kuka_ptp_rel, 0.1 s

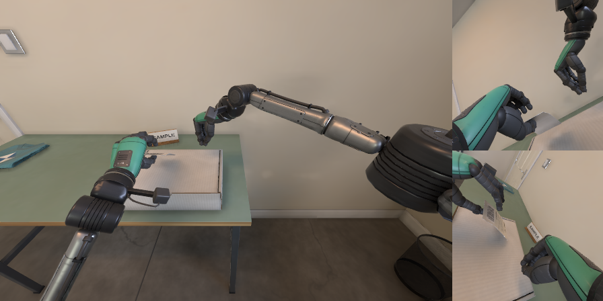R joints 103 15 -84 64 94 -49 -8, 661 78 159, 10 14 -99, 56 81 17, 0, tips 14 42 124, 21 51 126, 4 50 125, -12 51 122, -27 53 109. L joints 12 21 -7 133 -16 -41 35, 577 214 181, 85 1 -53, -53 -5 -85, 22, tips 15 -28 124, 21 -65 125, 4 -65 125, -12 -65 122, -27 -68 110. Torso joints 180. Base. Head 0 22. Camera 186 0 442, 83 0 -56, 0 -100 0

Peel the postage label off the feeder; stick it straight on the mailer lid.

R: GRIP(0.4)
L: PTP_REL {A1 0.27, A2 -2.23, A3 -1.27, A4 -1.42, A5 -2.90, A6 1.05, A7 0.23}
L: GRIP(22.2)
